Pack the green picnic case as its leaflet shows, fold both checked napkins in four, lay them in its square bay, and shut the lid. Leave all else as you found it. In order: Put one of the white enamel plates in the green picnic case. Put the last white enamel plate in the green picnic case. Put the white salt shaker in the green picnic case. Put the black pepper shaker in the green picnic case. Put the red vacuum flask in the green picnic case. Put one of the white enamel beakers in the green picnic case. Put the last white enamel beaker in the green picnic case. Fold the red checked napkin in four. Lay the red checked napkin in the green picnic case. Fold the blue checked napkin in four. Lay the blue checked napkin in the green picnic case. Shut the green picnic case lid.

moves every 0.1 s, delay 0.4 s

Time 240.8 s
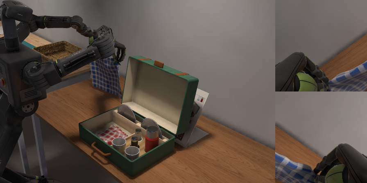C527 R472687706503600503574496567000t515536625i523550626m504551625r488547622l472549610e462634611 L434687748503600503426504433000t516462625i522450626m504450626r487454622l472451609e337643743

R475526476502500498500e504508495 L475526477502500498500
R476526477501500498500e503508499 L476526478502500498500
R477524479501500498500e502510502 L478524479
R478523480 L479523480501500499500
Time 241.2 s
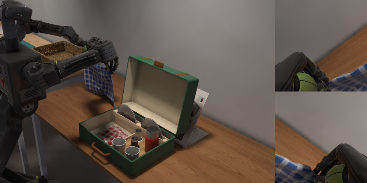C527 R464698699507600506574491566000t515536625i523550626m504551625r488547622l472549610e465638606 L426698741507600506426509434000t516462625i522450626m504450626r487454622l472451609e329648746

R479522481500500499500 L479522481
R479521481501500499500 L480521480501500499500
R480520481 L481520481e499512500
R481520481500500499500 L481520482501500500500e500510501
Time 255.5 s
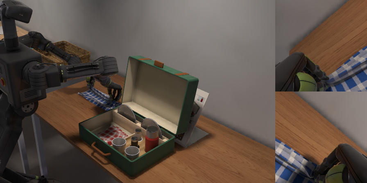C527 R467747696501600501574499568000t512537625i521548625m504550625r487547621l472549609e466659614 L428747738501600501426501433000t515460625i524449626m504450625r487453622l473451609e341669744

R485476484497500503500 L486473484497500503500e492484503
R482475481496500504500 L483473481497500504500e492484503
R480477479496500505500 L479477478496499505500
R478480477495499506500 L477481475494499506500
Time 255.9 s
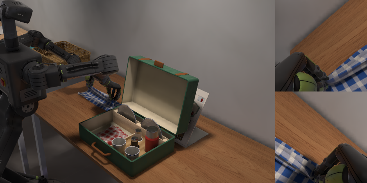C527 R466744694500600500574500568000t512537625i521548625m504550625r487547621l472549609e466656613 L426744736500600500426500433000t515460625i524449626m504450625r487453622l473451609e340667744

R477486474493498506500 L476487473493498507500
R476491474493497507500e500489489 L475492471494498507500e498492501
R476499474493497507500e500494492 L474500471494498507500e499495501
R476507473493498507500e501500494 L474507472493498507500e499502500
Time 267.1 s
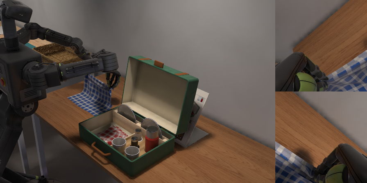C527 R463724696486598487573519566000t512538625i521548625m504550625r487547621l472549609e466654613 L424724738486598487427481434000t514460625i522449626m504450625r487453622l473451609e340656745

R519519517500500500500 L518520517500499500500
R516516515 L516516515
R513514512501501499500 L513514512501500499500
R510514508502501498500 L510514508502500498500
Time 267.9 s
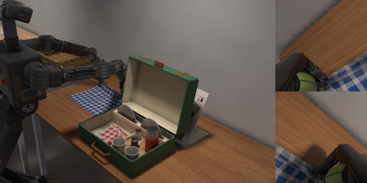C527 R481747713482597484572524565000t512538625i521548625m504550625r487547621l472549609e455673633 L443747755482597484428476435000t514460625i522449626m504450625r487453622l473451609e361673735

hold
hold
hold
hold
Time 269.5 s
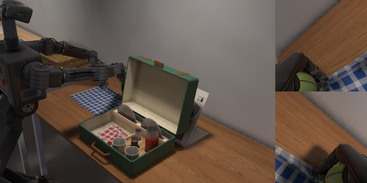C527 R484752715484598486573521566000t512538625i521548625m504550625r487547621l472549609e453676635 L445752757485598486427479434000t514460625i522449626m504450625r487453622l473451609e362676733

Ri500510499m500509499r501508498l501510499 Lt500511500m500492499r502492499l502491498
Rr501503499l501506499 Li500496499
hold
Lm500499500r500499500
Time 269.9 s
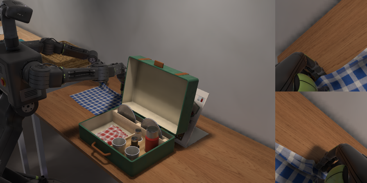C527 R484752715485598486573521566019t515530625i521564627m504566626r486567624l469567611e453676635 L445752757485598486427479434019t515469624i522436628m504433626r486433623l470431611e362676733

hold
hold
hold
hold
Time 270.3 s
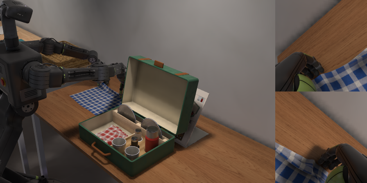C527 R484752715484598486573521566050t515514624i521579626m504579625r487579622l472582609e453676635 L445752757485598486427479434050t515486625i521421626m504421625r487420622l473418609e362676733

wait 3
R498495498501500499500 L499495499500500499500
R498489497502500498500 L498490498501501498500
R498481497503501496500e509484492 L498482498503501497500e493487507
R496474496504502495500 L497476497504501496500
R491475492504501495500 L494474494505501495500
R485482484504501495500 L489480488505502495500
R479489478504502496500 L484487481504502495500
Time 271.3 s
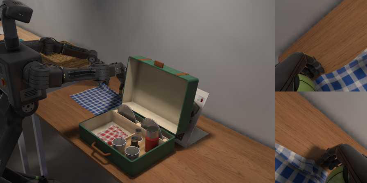C527 R484750715486598488573519566050t515514624i521579626m504579625r487579622l472582609e455675633 L445751757486598487427481435050t515486625i521421626m504421625r487420622l473418609e361675734

R474493474504502496500 L479492476504502495500
R473499473503502497500e510490481 L477498475503502496500
R474503475502502498500 L478503477503502497500e480499507
R478506480501501498500 L481506482502501498500e487501504
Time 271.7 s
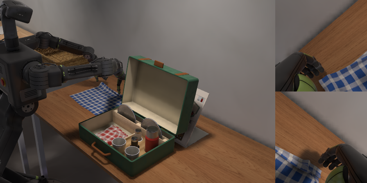C527 R481741712494600494575509565050t515514624i521579626m504579625r487579622l472582609e461665626 L443742755492600494424490435050t515486625i521421626m504421625r487420622l473418609e354667739

R484507486501500499500 L486505487e492503502
R490505492 L492504492500500499500e496501501
Le500502500
hold
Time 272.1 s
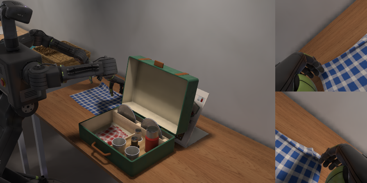C527 R470741702499600499578501563050t515514624i521579626m504579625r487579622l472582609e465661617 L434741745499600499422498437050t515486625i521421626m504421625r487420622l473418609e343666744

hold
hold
hold
hold
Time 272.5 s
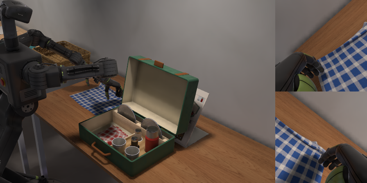C527 R466743698500600500578500563050t515514624i521579626m504579625r487579622l472582609e466662615 L430743742500600500422500437050t515486625i521421626m504421625r487420622l473418609e340666744

R500499500
L500500500
hold
L499499499
hold
R499500499 L499500499
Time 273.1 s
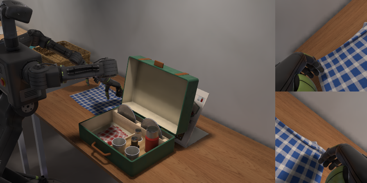C527 R466743698500600500578500563050t515514624i521579626m504579625r487579622l472582609e466662615 L430743742500600500422500437050t515486625i521421626m504421625r487420622l473418609e340666744

R499506499 L500506498
R499513499500499500500 L500513498
R499519499500498500500 L500518498500501501500
R499521499 L499520498
R499519499500499500500 L499520497
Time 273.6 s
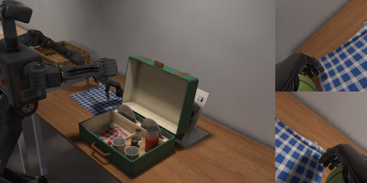C527 R466743698500600500578500563050t515514624i521579626m504579625r487579622l472582609e466662615 L430743742500600500422500437050t515486625i521421626m504421625r487420622l473418609e340666744

R499516499500498500500 L499517497
R499508498 L500510498500501500500
L500505499
R499501499 L499504499
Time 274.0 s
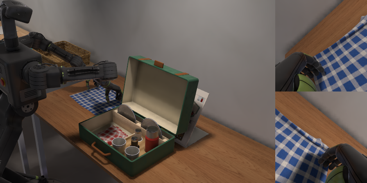C527 R466751698500600500577500564050t515514624i521579626m504579625r487579622l472582609e465667616 L430751741499600500421499438050t515486625i521421626m504421625r487420622l473418609e342671743

R500502499 Li501499500
R500503499 Li501498500
hold
Rm500501501
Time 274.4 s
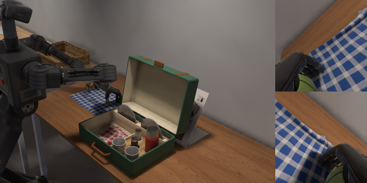C527 R465755698500600500575500566050t515514624i521579626m504579625r487579622l472582609e465670616 L430755741500600500421500439049t515486625i520422625m504421625r487420622l473418609e343674743

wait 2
Li501498500
R499503499499500500500i500501500m500502501 L499503499500500501500
R499503498500500499500
R499503498
Rt501501500 L498503499i500498501
hold
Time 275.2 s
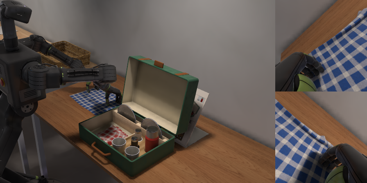C527 R466755698500600501575499566050t515514624i521579625m504578625r487579622l472582609e465670616 L430756741500600500421500439050t515486625i521421625m504421625r487420622l473418609e343674743

hold
L498504499500500500500i500497500
Rm500502500
L498503499501500500500
Rm500502501
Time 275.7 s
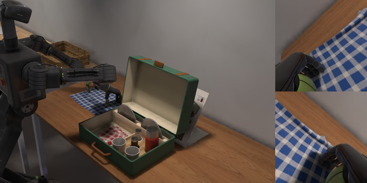C527 R465755698501600501575499566050t514514624i521579625m504579625r487579622l472582609e465670616 L430756741500600500421500439050t515486625i521421626m504421625r487420622l473418609e343674743

Rt501501501m500502501 Li501500500
Lt501500500i500502500
hold
Rt502501500
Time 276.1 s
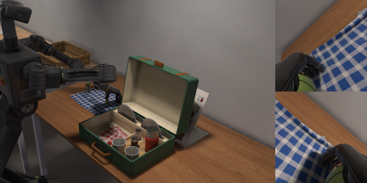C527 R465755698501600501575499566050t515514624i521580625m504579625r487579622l472582609e465670616 L430756741501600501421501439051t514486624i521419625m504421625r487420622l473418609e343674743

hold
Li500501500
hold
Rt501505500i500495500m500495500r500495500l500495500 Lt501495500i500505500m500505500r500505500l500506500
Rt500505500 L498504500
Ri500495500m500495500r500495500l500495500 L499504500499499501500i500505500m500505500r500505500l500506500
R500503499t500505500i500495500m500495500r500495500l500495500 Li500505500m500505500r500505500l500506500
Ri500495500m500495500r500495500l500495500 L498503500500500500500t500495500i500505500m500505500r500505500l500506500
Rt501506500i500495500m500495500r500495500l500495500 Lt500496500i500505500m500505500r500505500l500505500
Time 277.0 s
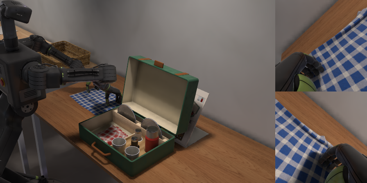C527 R465755698501600501575499566049t515514625i521578625m504579625r487578622l472581609e465670616 L430756741501600501421501439049t515486624i521421626m504422625r487421622l473420609e343674743

Ri500495500m500495500r500495500l500495500 L497504499t500496500i500506500m500505500r500505500l500505500
R500502498t501507500i500495500m500495500r500495500l500495500 Lt500495500i500506500m500505500r500505500l500505500
Rt501507500i500495500m500495500r500495500l501495500 Li500506500m500505500r500505500l500505500
R500503499t500507500i500495500m500495500r500495500l501494500 Lt500494500i500506500m500505500r500505500l500505500
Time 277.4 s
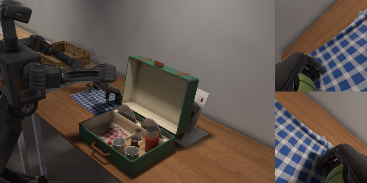C527 R465755698501600500575499566041t514516625i521571625m504572625r487571622l472574609e465670616 L431755741501600500421501439039t515482624i521426626m504429625r487428622l472428609e343675743

Rt500508499i500495500m500495500r500495500l500495500 Lt500494500i500507500m500505500r500506500l500505500
R500503499500500500500t500509499i500495500m500495500r500495500l500495500 Lt500493500i500507500m500505500r500506500l500505500
Ri500495500m500495500r500495500l500495500 Lt500493500i500507500m500505500r500506500l500505500
Rt501506500i500495500m500495500r500495500l500495500 L498504499t500492499i500507499m500505500r500506500l500505500
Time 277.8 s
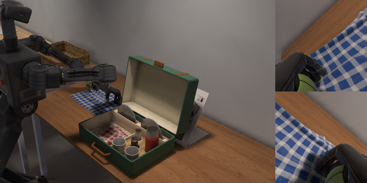C527 R465755698501600500575499566030t515520625i521565625m504566625r487565622l472567609e465670616 L430755741501600500421501439031t515480625i521432626m504435625r487435622l472435609e342675743

Rt500505500i500494500m500495500r500494500l500495500 Lt500491499i500508499m500505500r500506500l500505500
Rt500505500i500494500m500495500r500494500l500495500 L498503500t500491499i500507499m500505500r500506500l500505500
Rt500506500i500494500m500495500r500494500l500494500 Lt500491499i500505500m500505500r500506500l500505500
Rt500506500i500493499m500495500r500494500l500494500 Lt500492499i500505500m500505500r500505500l501505500
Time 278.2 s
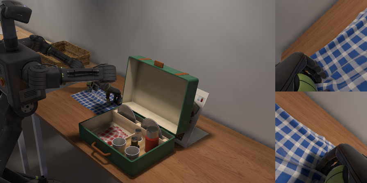C527 R466755698501600500575499566016t515527624i521559626m504559625r487558622l472560609e465670616 L431755741501600500421501439020t515476625i521439626m504442625r487442622l472441609e343674743

Rt500507499m500494499l500495500 Lt500492499i500505499m500505500
Rt501504499i500497499m500499499 Lt501492500i500505499m500504500
R500504498t501511497i499495498m500497498 Lt501492500l500501500
Rt502518495i499491497m500496498 Lt501491499
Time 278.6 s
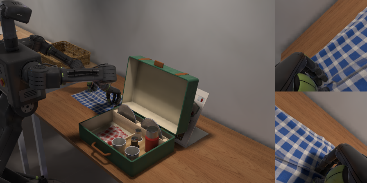C527 R466755698501600501575499566007t515531625i521554626m504554626r487552622l472555609e465670616 L430755740500600500421500439008t515471625i521447625m504447625r487449622l472447609e343674743

Rt502522493i499489496m500494498 Lt501489499
Lt500490499
Rt502521493 Lt501487496i499502499m500504498
Lt502481493i499506498m501506497
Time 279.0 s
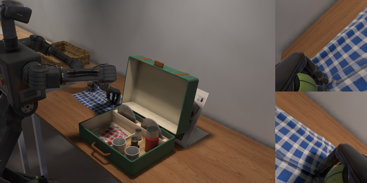C527 R465755698501600501575499566002t514532625i521549625m504551625r487547622l472549610e465670616 L430755740500600500421500439000t514467626i521453625m504452626r487453622l473451609e343674743

Lt502477490i499509496m501507496
Lt502478491
hold
Lt501479492
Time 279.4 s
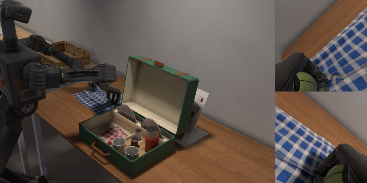C527 R466755698501600501575499566000t515535625i522548625m503550625r487547622l472549609e465670616 L430755740500600500421500439000t515463626i521453625m504451627r487453622l472451609e343674743

R499500498 L498500499
R499494498 L498493499
R500486498m501494497 L498486500
R500481498 L498482499
R499483499 L499483498
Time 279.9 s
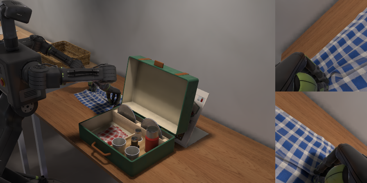C527 R466755698501600501575499566000t515535625i522548625m503550625r487547622l472549609e465670616 L431755741501600500421501439000t516461625i522453624m504451626r487453622l472451609e343674743

hold
R499497499
hold
hold
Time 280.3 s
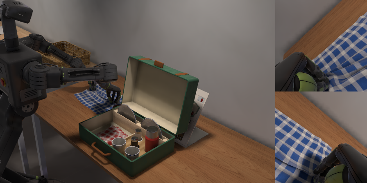C527 R466751698501600500575499566000t515535625i522548625m503550626r487547622l472549609e466668615 L430751741500600500421500439000t515459625i523453625m504451626r487453622l472451609e341672744

hold
hold
hold
hold
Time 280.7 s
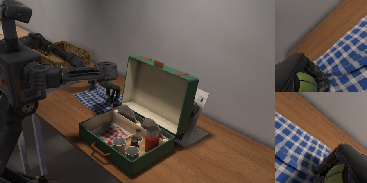C527 R465749698501600500575499566000t515535625i522548625m503550626r487547622l472549609e466667615 L430749741500600500421500439000t515459625i523453625m504451626r487453622l472451609e341671744

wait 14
R501495500500501500500 L500494500
R502490502 L501489501
R503484503500501500500 L503484502500499500500
R504480503e500487502 L503481503e504488500
R505479503500501500500e500486502 L504478503500499500500
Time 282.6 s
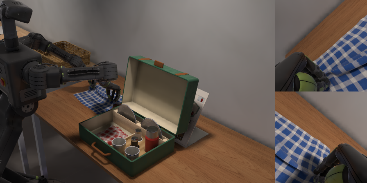C527 R465748698501600500575499566000t515535625i522548625m503550626r487547622l472549609e466667614 L430749741500600500421500439000t515459625i523452625m504451626r487453622l472451609e341671744

R504480504500501500500e500489501 L504478503500499500500
R503484503500501501500 L503483502500499500500i497509496
R503487502 L502487502500499500500
R501494500500501500500 L500494500
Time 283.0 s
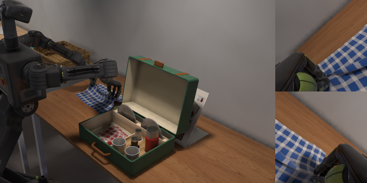C527 R467742700501600500576499564000t515535625i522548625m503550626r487547622l472549609e466663615 L431742742500600500422500438000t515459625i523452625m504451626r487453622l472451609e341668744

hold
R499498499
hold
hold
